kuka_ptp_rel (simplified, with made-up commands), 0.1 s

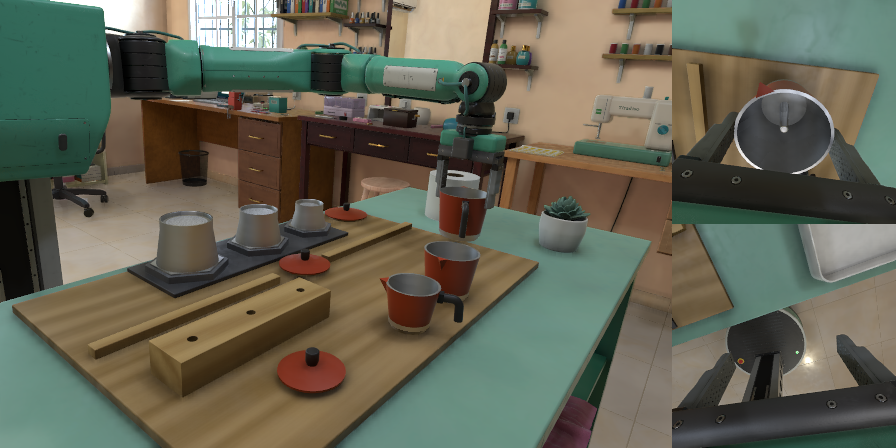R joints 108 52 -80 133 -65 100 -97, 381 -196 267, 1 0 -100, 0 -100 0, 110. L joints 97 68 -98 66 -87 89 -86, 614 644 121, 0 0 -100, 100 10 0, 93. Torso joints 593. Base. Camera 1099 -144 337, -69 65 -31, 67 74 6

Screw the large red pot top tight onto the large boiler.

R: PTP_REL {A1 -0.24, A2 0.04, A3 -0.16, A4 0.16, A5 -0.33, A6 -0.19, A7 0.01}
L: PTP_REL {A1 1.05, A2 1.06, A3 -0.80, A4 4.60, A5 0.62, A6 -0.04, A7 11.15}
L: GRIP(83.0)
SET_torso({t1 2.4})
